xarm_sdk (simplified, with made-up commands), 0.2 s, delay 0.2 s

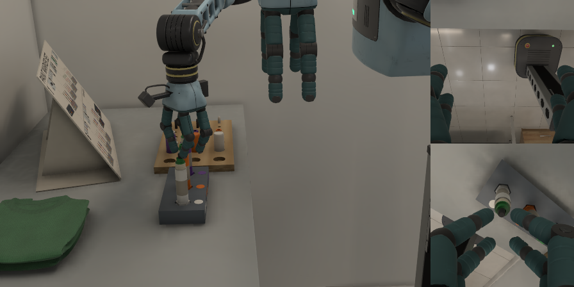R 450 10 148, 0 0 -100, 59 -80 0, 16, tips 19 -16 131, 19 16 131, -19 16 131, -19 -16 131. L 293 361 377, 0 0 -100, 0 -100 0, 112, tips 19 66 131, 19 -66 131, -19 -66 131, -19 66 131. Base. Camera 362 1048 560, 3 -93 -37, -100 -2 -4
right.set_servo_cartesian([450.0, 10.2, 148.5, -180.0, 0.1, 36.5])
right.set_gripper_position(124)
right.move_thumb(18.7, -16.1, 131.2)
right.move_index(18.6, 16.4, 130.9)
right.move_middle(-18.6, 15.9, 130.9)
right.move_ring(-18.6, -15.8, 130.7)
left.set_servo_cartesian([292.6, 361.4, 376.7, 180.0, 0.1, 0.0])
left.set_gripper_position(850)
left.move_thumb(18.6, 66.1, 131.0)
left.move_index(18.6, -66.1, 131.0)
left.move_middle(-18.6, -66.1, 131.0)
left.move_ring(-18.6, 66.1, 131.0)
base.move(0.0, 0.0, 0.0)

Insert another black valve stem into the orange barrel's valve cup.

right.set_servo_cartesian([449.2, -32.0, 170.9, -179.9, 0.1, 36.4])
right.set_gripper_position(127)
right.move_thumb(18.7, -16.3, 131.2)
right.move_index(18.6, 16.6, 130.9)
right.move_middle(-18.6, 16.0, 130.7)
right.move_ring(-18.6, -16.1, 130.5)
left.set_servo_cartesian([292.4, 361.3, 376.8, 180.0, 0.1, 0.0])
